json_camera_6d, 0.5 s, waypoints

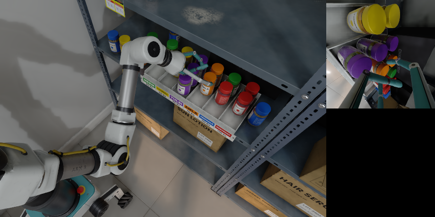R 152 -137 878, 70 15 70, 70 -34 -63, 83, tips 0 54 154, 25 14 200, -53 30 200. Base. Camera 1573, 0 -52 -85
{"arm": {"position": [0.152, -0.137, 0.878], "rotation": [-0.139, -0.928, 0.344, 0.700, -0.338, -0.629], "gripper": 0.083, "thumb": [0.000, 0.054, 0.154], "index": [0.025, 0.014, 0.200], "middle": [-0.053, 0.030, 0.200]}, "base": [0.000, 0.000, 0.000]}

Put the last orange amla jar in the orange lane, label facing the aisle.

{"arm": {"position": [0.052, -0.175, 0.883], "rotation": [-0.670, -0.718, 0.191, 0.559, -0.656, -0.507], "gripper": 0.083, "thumb": [0.000, 0.054, 0.154], "index": [0.025, 0.014, 0.200], "middle": [-0.053, 0.030, 0.200]}, "base": [0.000, 0.000, 0.000]}
